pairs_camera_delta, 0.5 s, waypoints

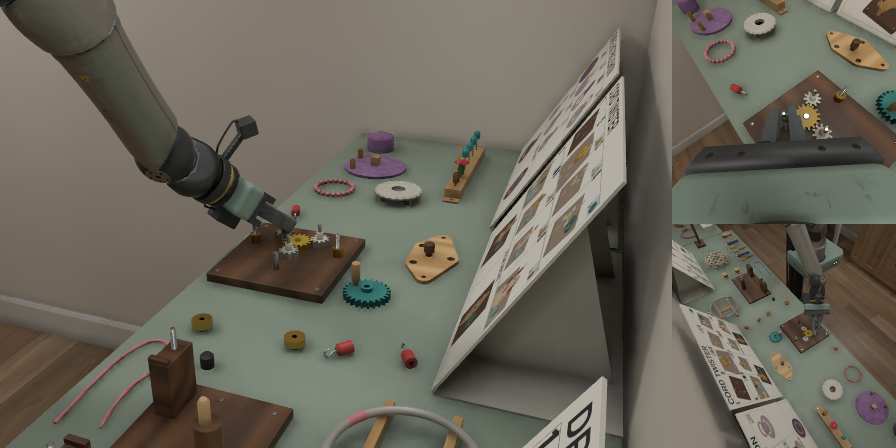R -79 -4 1052, 63 39 67, 57 34 -74, 11. Camera 1260, 0 -91 -42

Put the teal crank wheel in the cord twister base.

position x=+2 y=-17 z=-9 rotation rx=+0.0 ry=+0.5 rz=+0.2 grip=+11
